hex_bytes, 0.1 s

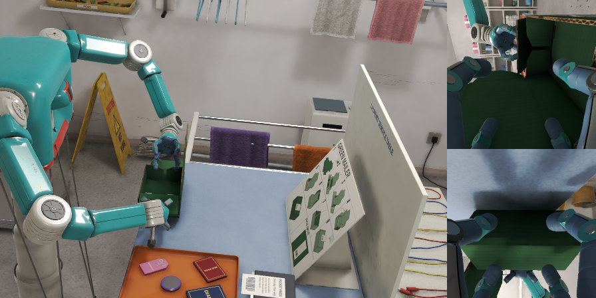R -118 1028 1390, 1 59 81, -71 -57 42, 66, tips 0 -39 123, 40 0 123, 0 40 123, -40 0 123. L -115 983 1636, 0 16 -99, -70 70 11, 79, tips 0 47 122, 46 0 123, 0 -46 124, -45 0 123. Base. Camera 1087, 4 49 87, 100 -9 0

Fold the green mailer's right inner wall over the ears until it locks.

7F88108138008008007968008008008008008008008008008008008008008008008008008004A18007F880F800800800800800800800800800800800800
